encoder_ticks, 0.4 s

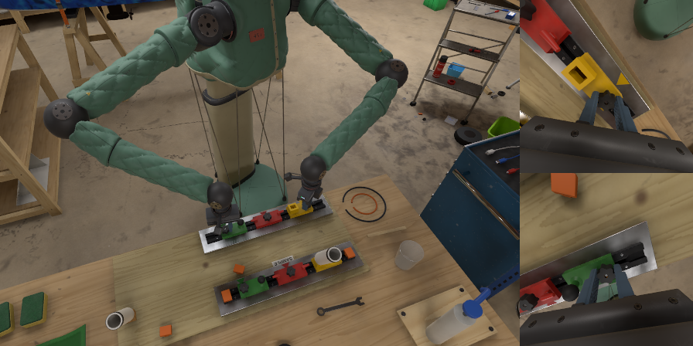R joints 33 85 -64 118 -110 66 69, 523 -546 67, 0 0 -100, -54 -84 0, 28. L joints 74 4 -102 89 -107 77 -76, 652 -243 68, 0 0 -100, -26 96 0, 28. Torso joints 888. Base. Camera 1075 -865 1124, -48 43 -76, 67 74 -1
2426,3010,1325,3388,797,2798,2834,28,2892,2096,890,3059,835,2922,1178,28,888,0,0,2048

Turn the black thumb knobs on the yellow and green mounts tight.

2434,3011,1314,3389,794,2794,3426,0,2930,2087,843,3059,871,2879,585,0,890,0,0,2048
